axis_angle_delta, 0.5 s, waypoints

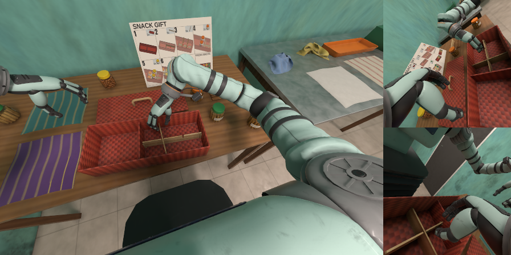R 397 -4 141, -15 12 -98, -40 90 17, 26, tips 13 20 104, 18 59 105, 4 59 105. L 451 221 252, 0 0 -100, -57 82 0, 56, tips 13 -5 104, 18 -74 105, 3 -73 105. Base. Head -17 52. Camera 134 -21 542, 48 -18 -86, -29 -96 4

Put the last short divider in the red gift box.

right position: 6.4 -9.7 1.0; rotation: -0.11 0.01 -0.99 33.5; gripper: 2.6; thumb: 0.0 0.0 0.0; index: 0.0 0.0 0.0; middle: 0.0 0.0 0.0
left position: 0.0 -0.1 0.0; gripper: 5.5; thumb: 0.0 0.0 0.0; index: 0.0 0.0 0.0; middle: 0.0 0.0 0.0
base: 0.0 0.0 0.0
